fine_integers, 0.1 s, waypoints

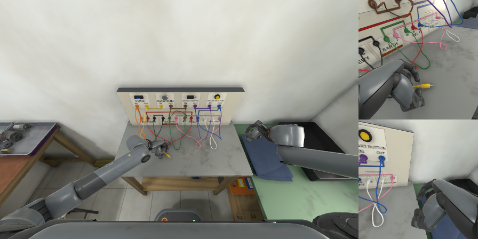R 479 -352 170, 12 36 -93, 82 -56 -11, 10, tips 18 28 108, 26 66 109, 6 44 75, -13 40 67. L 448 87 21, -27 -34 -90, -92 35 15, 7, tips 18 -30 107, 25 -62 108, 6 -44 74, -13 -40 66. Base. Head 0 49. Camera 128 0 698, 66 0 -75, 0 -100 0
47870,-35231,17034,-25271,-13036,-4020,1039,1757,2778,10761,2564,6555,10932,560,4380,7520,-1312,4042,6683,44764,8734,2117,15729,-22038,1650,698,1759,-2963,10669,2540,-6242,10754,560,-4379,7423,-1311,-4013,6575,0,0,0,23,8504

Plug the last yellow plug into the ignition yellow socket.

47935,-35275,16949,-25269,-13035,-4017,1055,1683,2718,10735,2554,6514,10837,560,4378,7509,-1335,4040,6693,45354,8355,194,15832,-21958,1661,493,1754,-3255,10637,2491,-5906,10723,560,-4376,7262,-1311,-4017,6447,-1,0,-3,43,8508
